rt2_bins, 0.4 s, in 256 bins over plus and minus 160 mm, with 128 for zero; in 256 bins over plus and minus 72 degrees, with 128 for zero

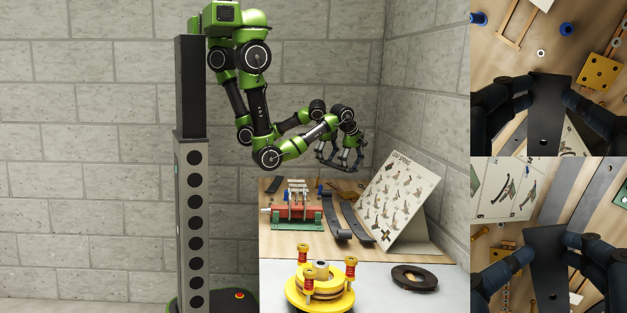R 520 -233 1034, -2 -1 -100, -98 -18 2, 28, tips 0 -23 143, 12 22 146, -12 21 146. L 493 -78 1034, -2 -1 -100, 98 18 -2, 28, tips 0 22 142, 12 -24 145, -12 -23 146. Base. Camera -353 -1574 1435, 26 94 -23, 96 -27 1

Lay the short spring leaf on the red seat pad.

0 128 128 128 128 128 128 228 128 128 128 128 128 128 128 128 128 128 128 128 128 128 128 229 128 128 128 128 128 128 128 128 128 77 148 104
